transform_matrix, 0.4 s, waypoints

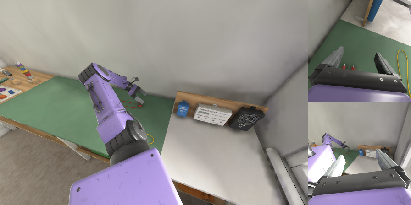R 313 -217 478, 25 97 -7, 97 -25 7, 94. L 261 676 108, 63 -46 -63, -54 -84 7, 94. Base. Head 66 44. Camera 83 76 655, 29 66 -69, 91 -40 0
right matrix: -0.051 0.966 0.252 0.313 0.085 -0.248 0.965 -0.217 0.995 0.071 -0.070 0.478; gripper: 0.094
left matrix: 0.556 -0.544 0.629 0.261 -0.298 -0.837 -0.460 0.676 0.776 0.068 -0.627 0.108; gripper: 0.094
base: 0.000 0.000 0.000
head: 1.154 0.765

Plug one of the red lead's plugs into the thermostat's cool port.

right matrix: -0.051 0.966 0.253 0.314 0.085 -0.248 0.965 -0.218 0.995 0.071 -0.070 0.478
left matrix: 0.591 -0.550 0.591 0.221 -0.388 -0.835 -0.389 0.701 0.707 0.000 -0.707 0.109
